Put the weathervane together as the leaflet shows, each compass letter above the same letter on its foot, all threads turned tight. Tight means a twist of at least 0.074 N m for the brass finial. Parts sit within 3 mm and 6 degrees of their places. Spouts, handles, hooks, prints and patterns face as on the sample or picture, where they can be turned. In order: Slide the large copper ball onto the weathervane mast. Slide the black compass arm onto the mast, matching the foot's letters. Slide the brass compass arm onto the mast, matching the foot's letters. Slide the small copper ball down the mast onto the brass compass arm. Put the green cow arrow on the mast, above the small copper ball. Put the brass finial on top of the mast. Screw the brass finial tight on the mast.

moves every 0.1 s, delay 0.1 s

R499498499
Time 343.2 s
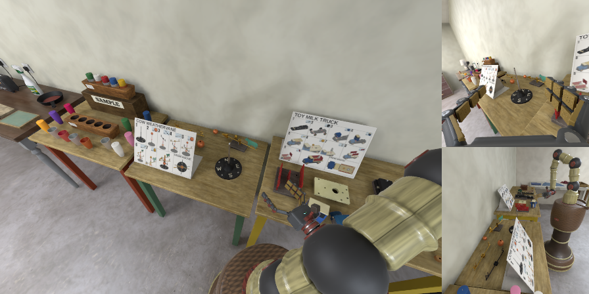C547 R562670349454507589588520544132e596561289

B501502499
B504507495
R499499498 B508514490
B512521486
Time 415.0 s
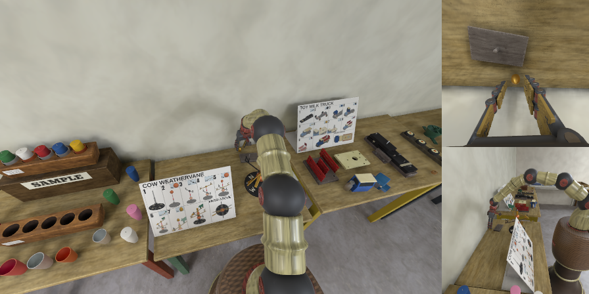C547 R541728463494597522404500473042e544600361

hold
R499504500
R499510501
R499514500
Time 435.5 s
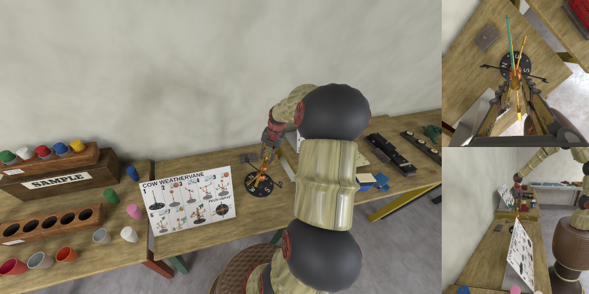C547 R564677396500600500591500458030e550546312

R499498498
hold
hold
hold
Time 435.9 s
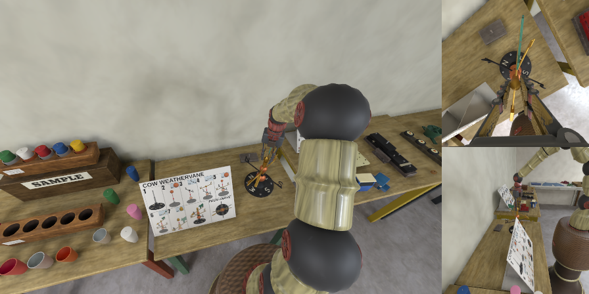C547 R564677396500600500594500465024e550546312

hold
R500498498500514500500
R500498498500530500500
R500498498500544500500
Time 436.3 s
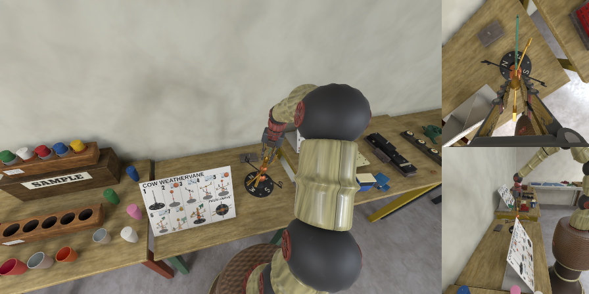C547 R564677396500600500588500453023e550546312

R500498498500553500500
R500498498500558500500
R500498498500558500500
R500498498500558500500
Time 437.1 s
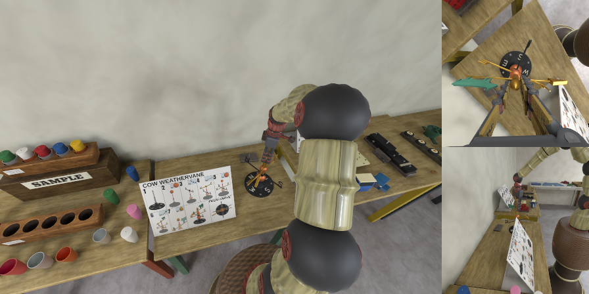C547 R564677396500600500444500417023e550546312

R500498498500558501500
R499498498500558501500
R499499498500556500500
R499498498499543500500
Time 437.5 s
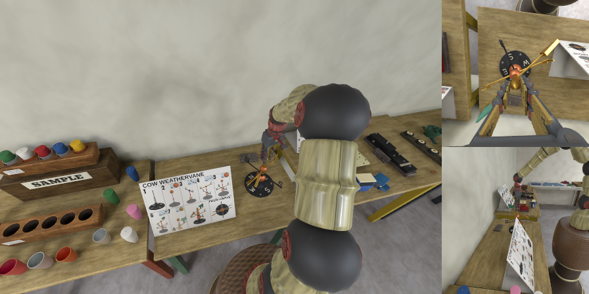C547 R564677396500600500401500484023e550546312

R499498498500529500500
R499498498500521500500
R499498498500520501500
R499498498500520501500
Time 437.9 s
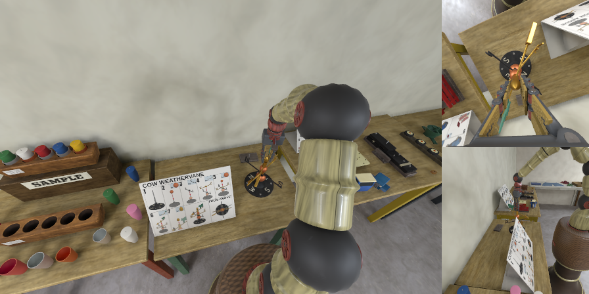C547 R564677396500600500401500516023e550546312

R499498498500522500500
R499498498500534500500
R499499498500548501500
R499499498500556501500
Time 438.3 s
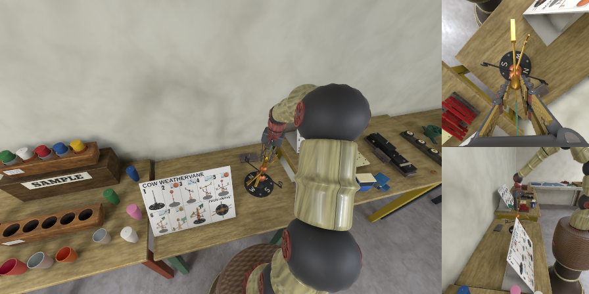C547 R564677396500600500417500555023e550546312

R499499498500555501500
R499498498500543500500
R499498498500529500500
R499498498500521500500
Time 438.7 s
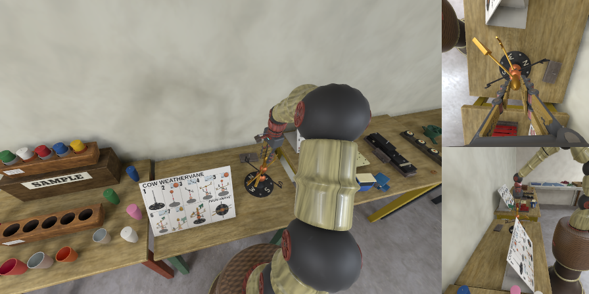C547 R564677396500600500470500596023e550546312

R499498498500519501500
R499498498500519501500
R499498498500522500500
R499499498500534500500
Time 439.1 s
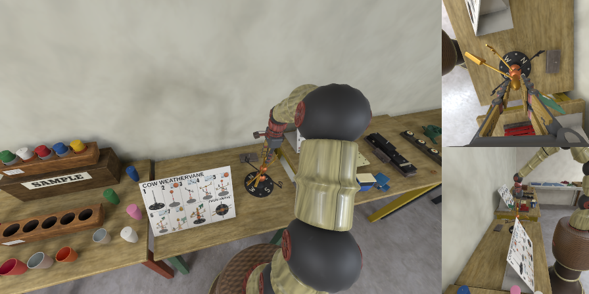C547 R564677396499600500498500600023e550546312

R499499498500548500500
R499499498500556500500
R499499498500555500500
R499499498500543500500
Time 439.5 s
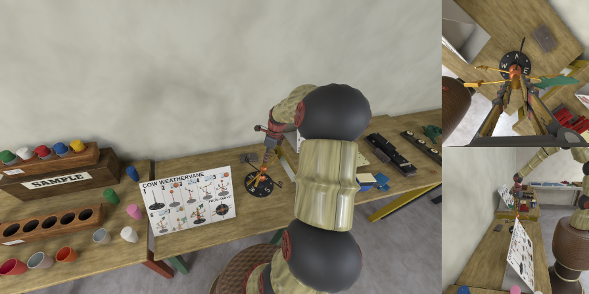C547 R564677396500600500569500573023e550546312

R499499498500529500500
R500499498500521501500
R500499498500519501500
R500499498500519500500
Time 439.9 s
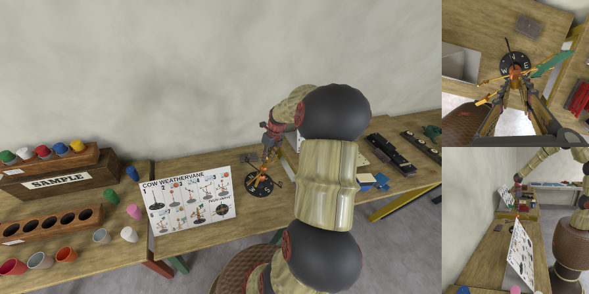C547 R564677396500600501588500547023e550546312

R499499498500520500510
R499498498500526500507
R500498498499530500500
R500498498499521500500
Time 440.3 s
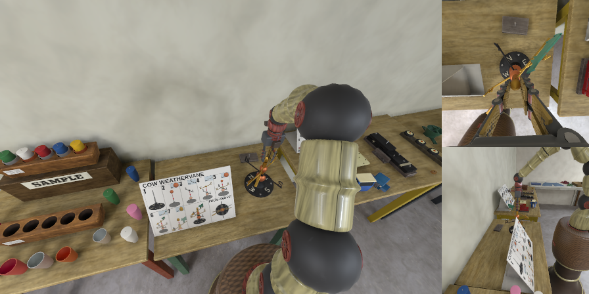C547 R564677396500600500600500510025e550546312

R499498499500508500500
hold
hold
R500499499
hold
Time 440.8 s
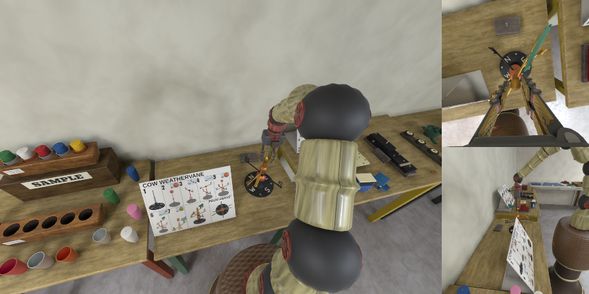C547 R564677396500600500600500502031e550546312

hold
hold
R499498498500486500500
R499498499500470500500
R499498499500456500500
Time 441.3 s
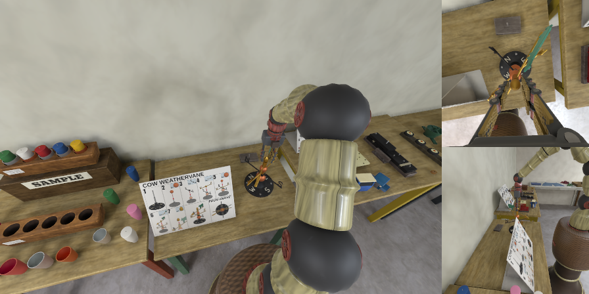C547 R564677396500600500600500509031e550546312

R500498499501448500500
R500498498501443500500
R500498498500442499500
R499498499500442499500
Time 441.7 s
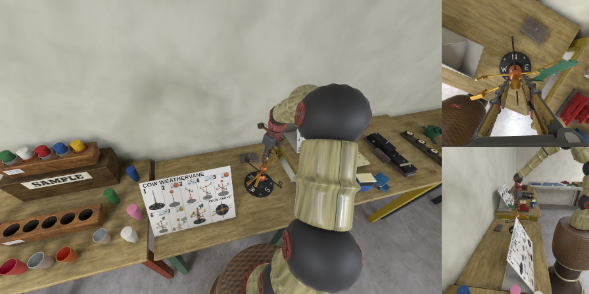C547 R564677396499600501570500572031e550546312

R499498499500443500500
R499499499500443500500
R500499498500442500500
R500498498500442500500
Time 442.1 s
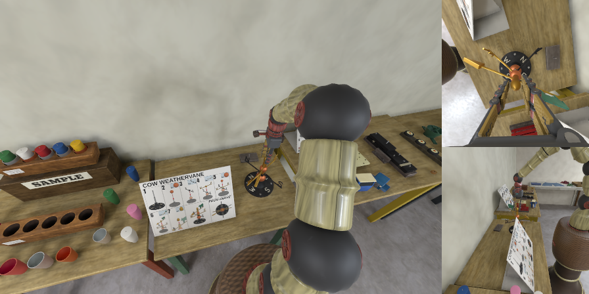C547 R564677396500600500495500600031e550546312

R500498499500442500500
R500498499500442500500
R499499498500442500500
R499498498501443500500
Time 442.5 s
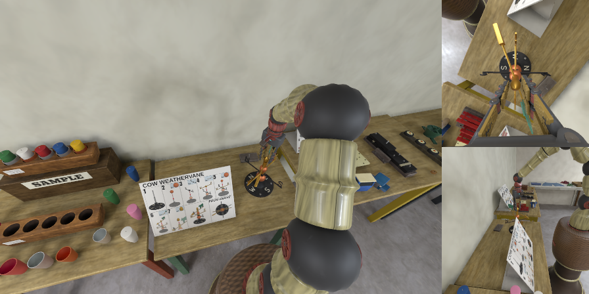C547 R564677396499600499416500555031e550546313

R499498498501443500500
R500498499500442499500
R500499499500442499500
R499499499500442500500
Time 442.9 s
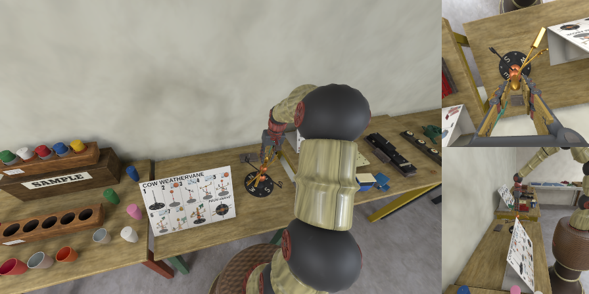C547 R564677396500600499403500475031e550546313

R499498499500443500500
R500498499501443500500
R500498499501442500500
R499498498500442500500
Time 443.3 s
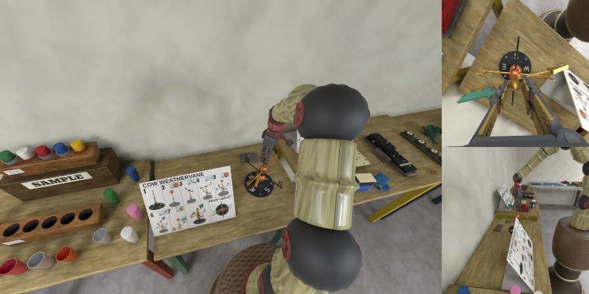C547 R564677396500600499443500418031e550546313

R499498498500442499500
R499498499500443499500
R499498499501443500500
R500498499501442500500
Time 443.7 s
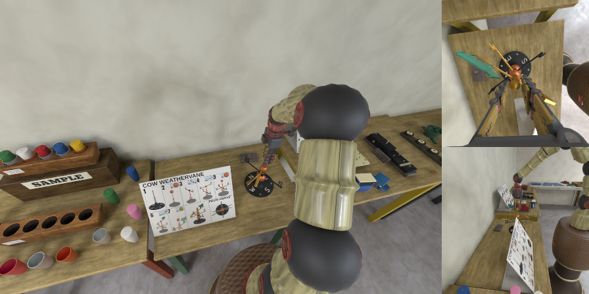C547 R564677396501600500532499405031e550546312

R500499498500443500488
R500498498500451500500
R499498499500462500500
R499498499500478500500
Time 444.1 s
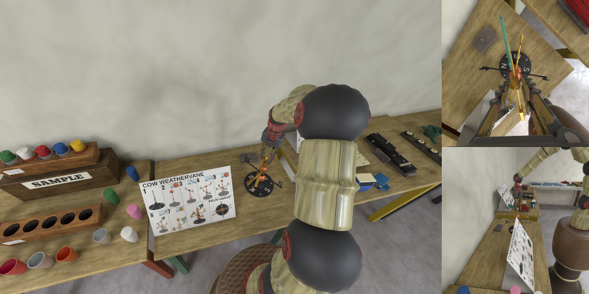C547 R564677396500600500585500447031e550546312

hold
hold
R500498499501500500500
hold
